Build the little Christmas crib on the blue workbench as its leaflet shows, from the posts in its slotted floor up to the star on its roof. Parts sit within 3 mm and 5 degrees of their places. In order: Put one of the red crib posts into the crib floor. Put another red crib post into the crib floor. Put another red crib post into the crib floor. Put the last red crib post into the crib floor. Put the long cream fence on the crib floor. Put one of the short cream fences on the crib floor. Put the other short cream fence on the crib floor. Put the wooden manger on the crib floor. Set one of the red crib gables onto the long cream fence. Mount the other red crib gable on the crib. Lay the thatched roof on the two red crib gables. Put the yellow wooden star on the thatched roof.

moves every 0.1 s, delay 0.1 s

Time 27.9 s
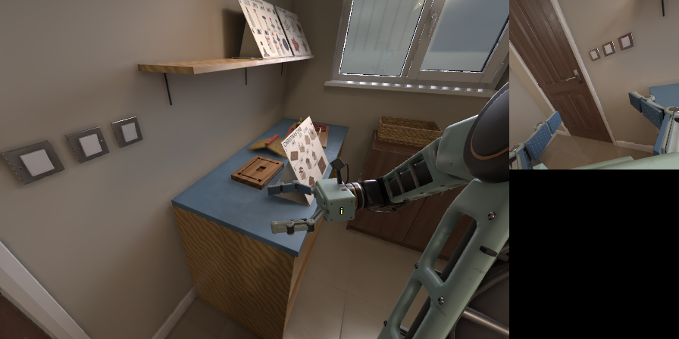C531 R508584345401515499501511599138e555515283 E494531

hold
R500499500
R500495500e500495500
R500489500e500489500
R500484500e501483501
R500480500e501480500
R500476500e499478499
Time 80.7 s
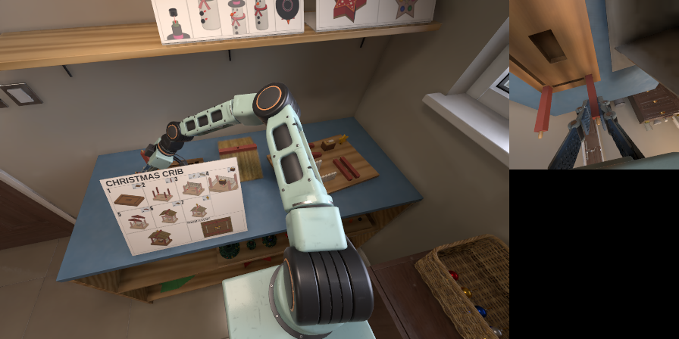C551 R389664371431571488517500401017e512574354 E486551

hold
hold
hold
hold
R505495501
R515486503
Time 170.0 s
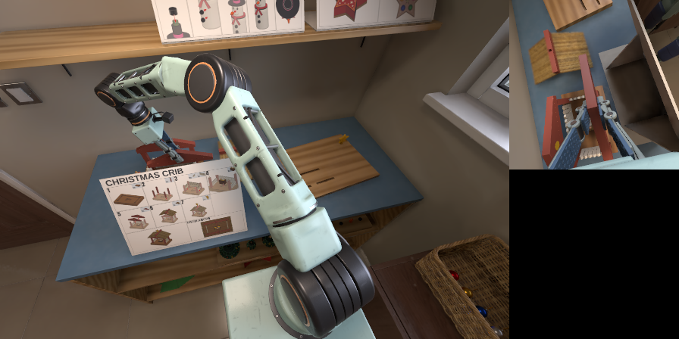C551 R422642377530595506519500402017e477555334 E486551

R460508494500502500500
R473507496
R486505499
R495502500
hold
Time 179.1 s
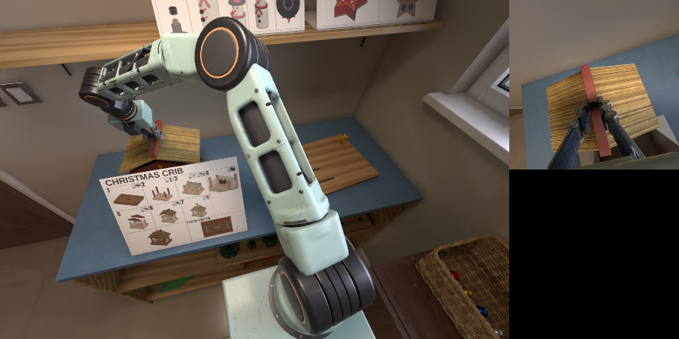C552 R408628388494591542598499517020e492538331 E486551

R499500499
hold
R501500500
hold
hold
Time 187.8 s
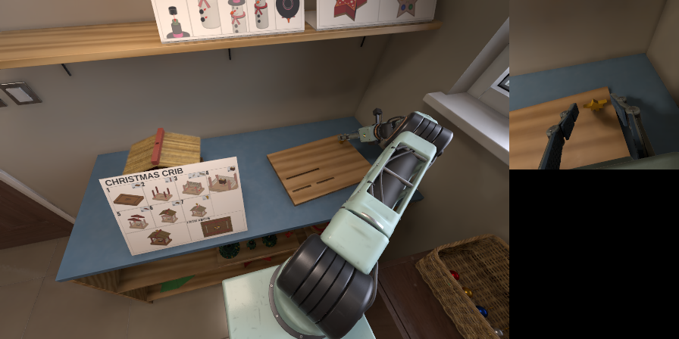C551 R612674440474571565593500537073e585581333 E486551

R498510505500500500460
R500504503500500500460
R499502501500500500460
R500500500501500500460
R500500500500500500460
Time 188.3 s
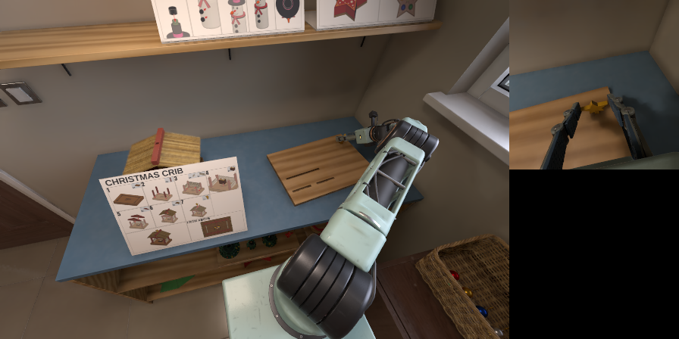C551 R612677442474571566593500537056e585585334 E486551

R500500500500500500490
R500498500500500500490
R499491500500500500490
R497483500
R490484498499500499500
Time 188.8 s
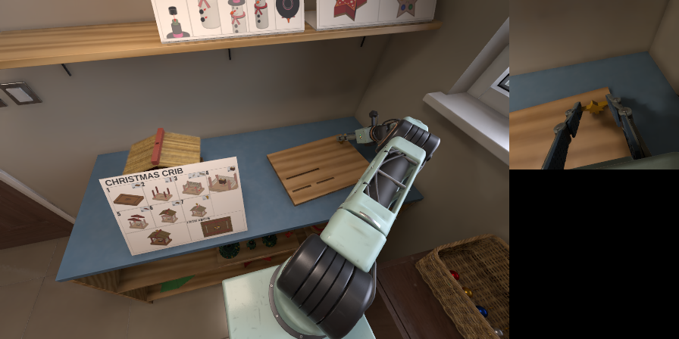C551 R611675442474570566593500537055e584581334 E486551

R481489496
R469489493499501500500e496462493
R460486489
R450483486499501500500
R442482484499501500500
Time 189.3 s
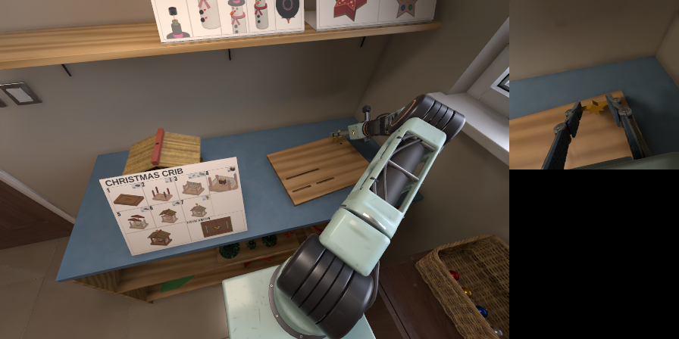C551 R596667438476571566594499535055e581560330 E486551

R440482483499501500500
R439483483499501500500
R438483484500501501500e507480478
R438484484500501501500
R440484483499501501500e529510475
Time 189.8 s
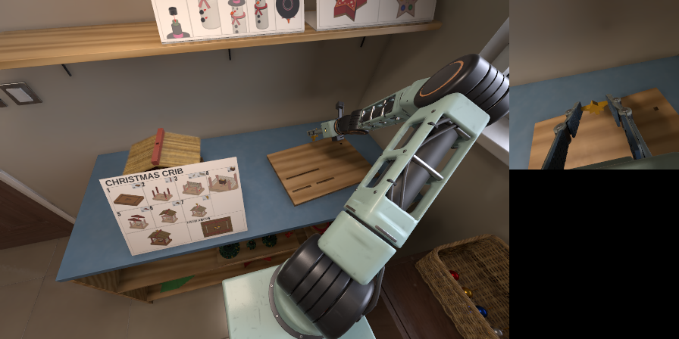C551 R564657430479571567595498531055e584546318 E486551

R438483483499501501500e526517482
R439481484500501501500e515514492
R439481485501502501500e503507502
R439482485e494502510
R439482485500502500500e487498516
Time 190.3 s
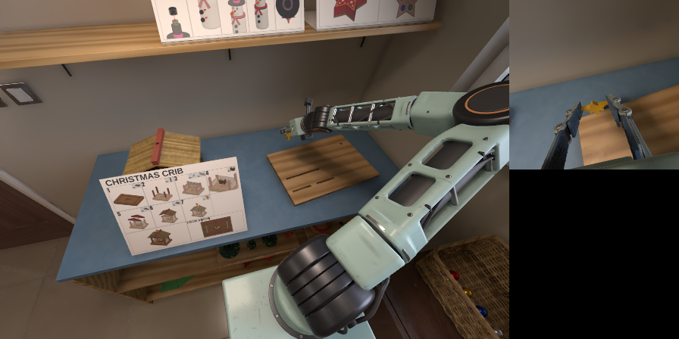C551 R530647421481571567596499528055e590551315 E486551

R438483485e480495520
R439483485500502500500e475493522
R439483484500502501500e470492524
R438482484500502501500e466491525
R438483484e462492525
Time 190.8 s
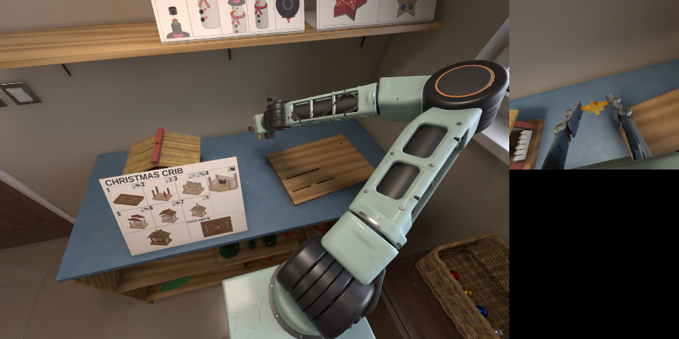C551 R497637412483571568597500524055e576548328 E486551

R439483484500502500500e458492524
R440483484e454492522
R437482484500502500500e450493521
R438483484500502500500e448496519
R438484483500502500500e447496515
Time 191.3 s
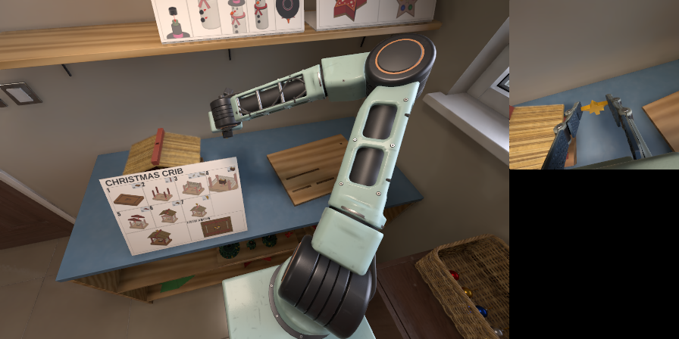C551 R464628403486571569598500520055e550544339 E486551

R439484483500502501500e446498512
R438484483e444501509
R438486483501501500500e443504507
R438488483501501500500e442506504
R441492484e445508500
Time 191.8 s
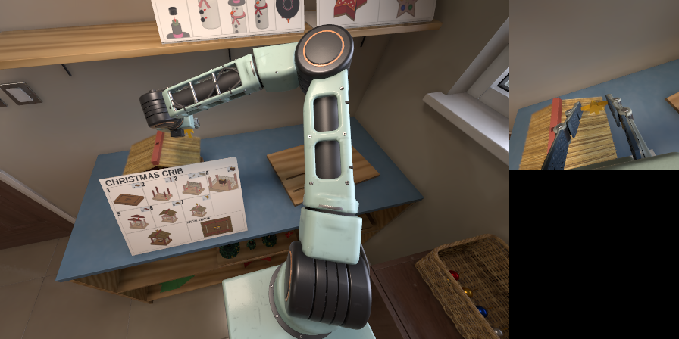C551 R430620394489571569599499517055e519545344 E486551

R449497486e452510498
R461501489e464510498
R472503492e475508498
R486503496
R495501499
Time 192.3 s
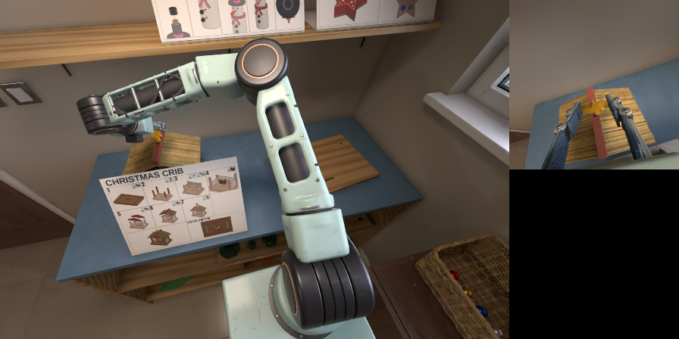C551 R408619388489571570599499517055e501549342 E486551

R499500501500499501500
R500500500
hold
hold
hold
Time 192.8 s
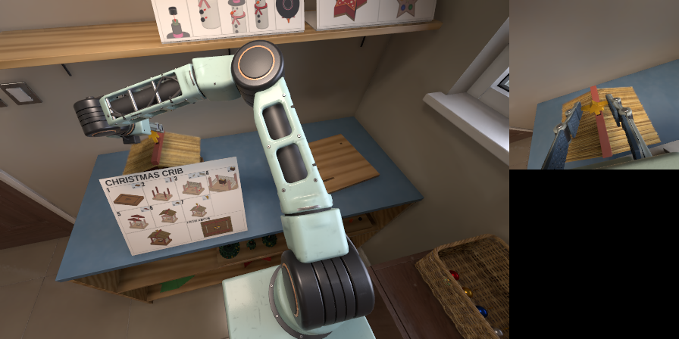C551 R407620388488571570598500517055e501549343 E486551

R500501501500501499500
R501502500501501499500
R500503500
R500503500
R500504500
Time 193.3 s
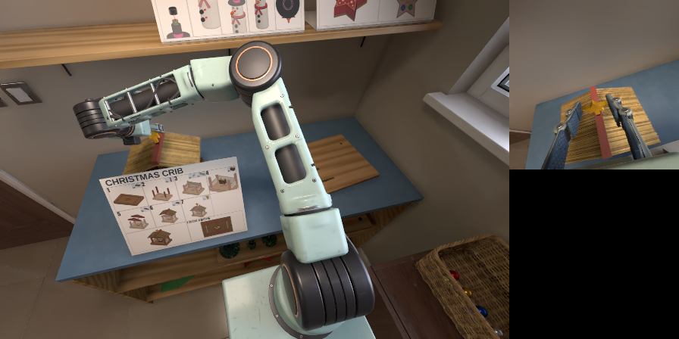C551 R408621388489570570599499517055e500549342 E486551

R500505500
R500505500
R500505500
R500506500
R500506500
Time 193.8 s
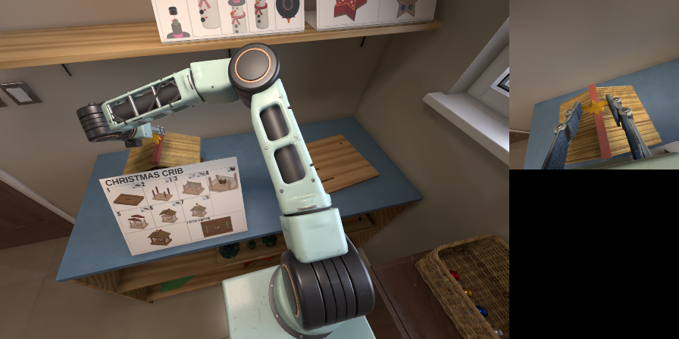C551 R408623388489570570599499517055e500550343 E486551

R500504500
R500503500
R500503500
hold
hold
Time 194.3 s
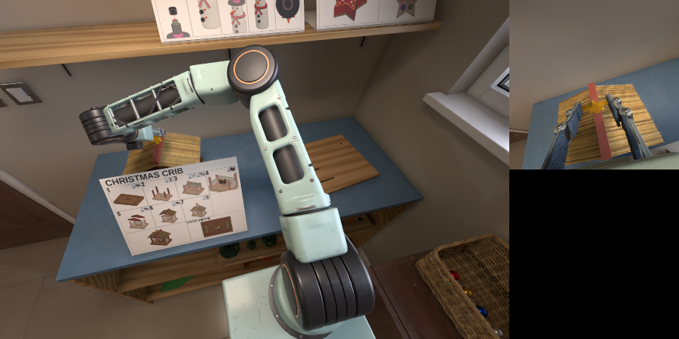C551 R408625388489570570599499517055e500551343 E486551

hold
R500500500500500500514
hold
hold
hold
R501496496
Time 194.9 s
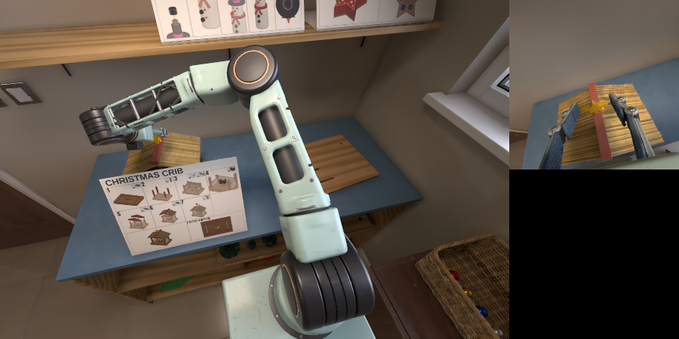C551 R408625388489570570599499517069e500551343 E486551

R502488488e502494498
R504480479e504488495
R506475472e504482491
R507473470e504480489
R506474471e504482490
